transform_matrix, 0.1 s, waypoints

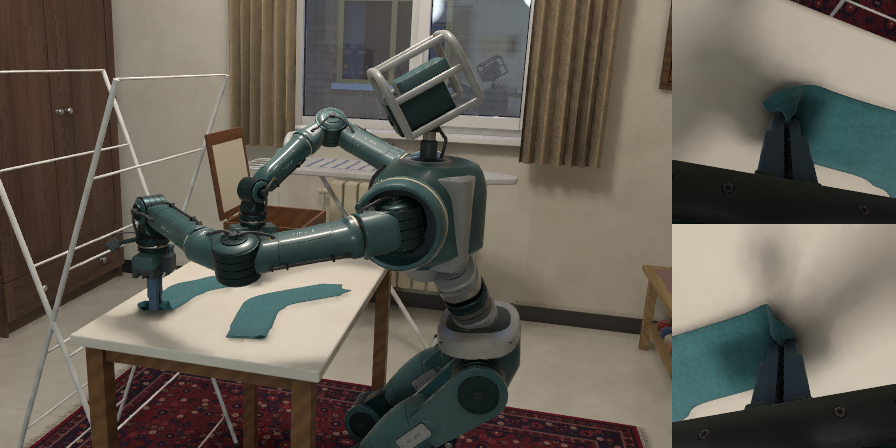R 460 -45 21, 1 1 -100, -78 -63 -1, 3. L 574 231 20, 0 0 -100, 9 -100 0, 3. Base. Camera -142 1445 550, 24 -94 -24, -97 -26 3
right matrix: 0.630 -0.776 0.007 0.460 -0.776 -0.630 0.006 -0.045 0.000 -0.009 -1.000 0.021; gripper: 0.003
left matrix: 0.996 0.091 -0.001 0.574 0.091 -0.996 -0.002 0.231 -0.001 0.002 -1.000 0.020; gripper: 0.003
base: 0.000 0.000 0.000

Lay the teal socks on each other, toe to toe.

right matrix: 0.634 -0.773 0.005 0.422 -0.773 -0.634 0.003 -0.036 0.001 -0.005 -1.000 0.045; gripper: 0.001
left matrix: 0.997 0.079 -0.003 0.527 0.079 -0.997 -0.001 0.236 -0.003 0.001 -1.000 0.045; gripper: 0.001
